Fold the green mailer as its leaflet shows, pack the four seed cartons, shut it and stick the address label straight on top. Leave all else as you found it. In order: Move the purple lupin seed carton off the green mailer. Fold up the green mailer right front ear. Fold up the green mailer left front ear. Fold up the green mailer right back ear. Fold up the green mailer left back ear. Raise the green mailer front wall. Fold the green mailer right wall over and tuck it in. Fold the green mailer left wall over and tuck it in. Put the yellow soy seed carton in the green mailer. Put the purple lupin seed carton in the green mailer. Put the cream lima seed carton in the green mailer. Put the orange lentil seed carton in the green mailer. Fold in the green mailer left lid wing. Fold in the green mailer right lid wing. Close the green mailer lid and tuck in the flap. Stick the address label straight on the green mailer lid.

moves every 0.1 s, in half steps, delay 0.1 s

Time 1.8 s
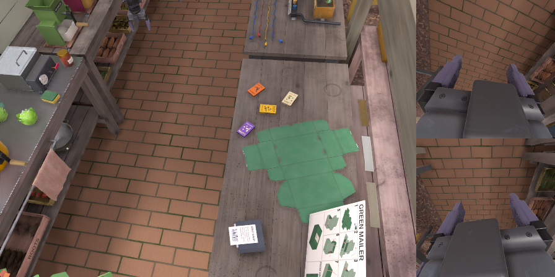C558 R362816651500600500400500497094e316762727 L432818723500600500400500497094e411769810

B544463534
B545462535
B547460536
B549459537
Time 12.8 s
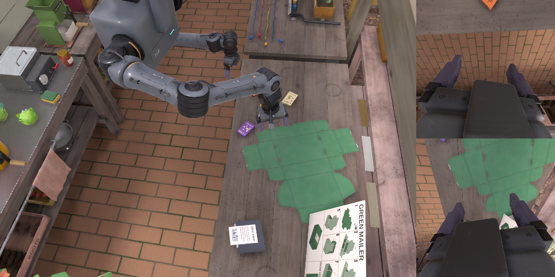C558 R540781436514599502598486510094e468688403 L500818556500600500461500408094e412770576

hold
hold
hold
L502500497
L508498489499504497500
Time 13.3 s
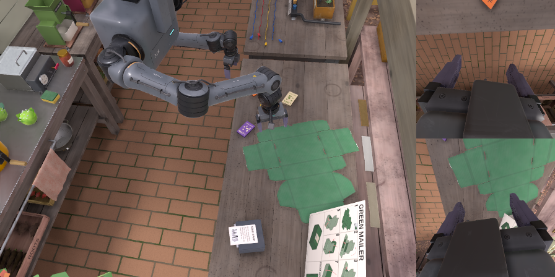C558 R540781435513599501599486510094e468688404 L500818556500600500461500408094e412770576

L519496477497508493500
L528494463496510492500
L535490449495512489500
L543486438495516487500
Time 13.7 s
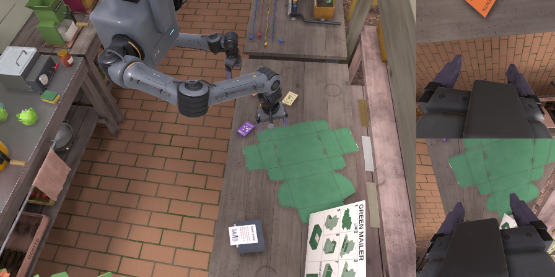C558 R540781435513599501599486510094e468688404 L503818551504600498457500410094e415771576

L550482425494520484500
L552476412491524482500
L554468401490526479500
R500500500 L553462388490530476500
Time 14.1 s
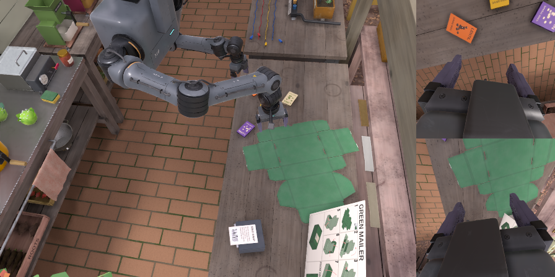C558 R540781435514599501599486510094e468688404 L514813535515599492444502417094e424774575

L552456380489532473500
L545448368489536470500
L537442363490538469500
L526438357490542469500
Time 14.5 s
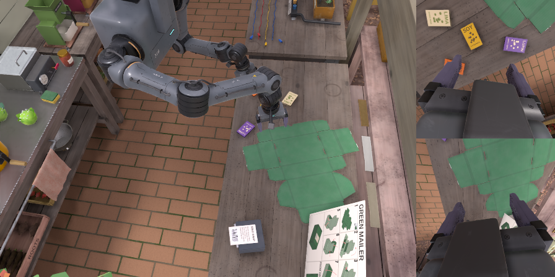C558 R540781435514599501599486510094e468688404 L525804508531593479426510433094e439777573

L512438357491546467500
L497438357491548467500e580494483
L483444364491548467500e586488484
L470452372496550468500e586482484
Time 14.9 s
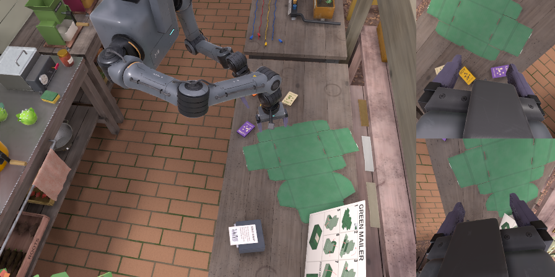C558 R540781435513599501599486510094e468688404 L528790477543582462412527460094e458776569

L456466384500554468500e586476484
L448480400502554470500e587470487
L447498419505554472500e587464490
L446514438509552477500e587456490
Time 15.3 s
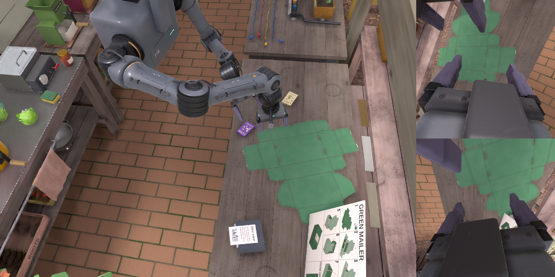C558 R540781435514599501599486510094e468688404 L520783451543571444413549495094e479771566

L450524456512548479500e585448491
L456532472513546482500e582444491
L464532485512544486500e579438492
L470526494510540492500e575434491
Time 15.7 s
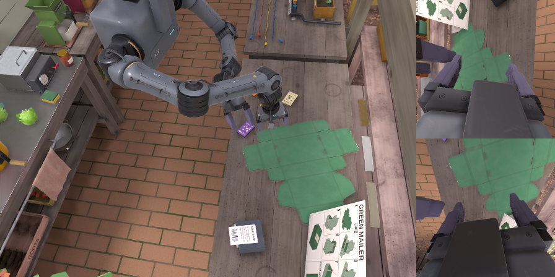C558 R540781435514599501599486510094e468688404 L508788440531570435429562533094e502756563

L474518499508534498500e568428489
L478510504508530503500e562424487
L480506511509528508500e558422487
L485504521512524511500e552420488
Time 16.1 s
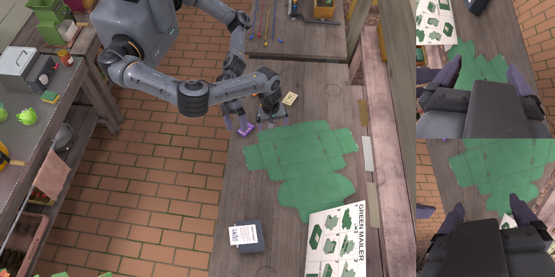C558 R540780435514599501599486510094e468688404 L503791440517573434440561552094e513744561

L489504529515520513500e547418489
L497504537517516514500e540418491
L506506548521510512500e535418495
L514506556524506512500e528420495
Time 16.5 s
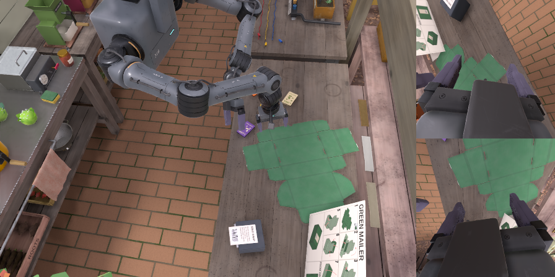C558 R540781435514599501599486510094e468688404 L501793446500580440444550566094e524726559

L519504560524504512500e522422496
L525500562525500510500e518426498
L529498564526496508500e513434499
L530494562526494508500e510432500
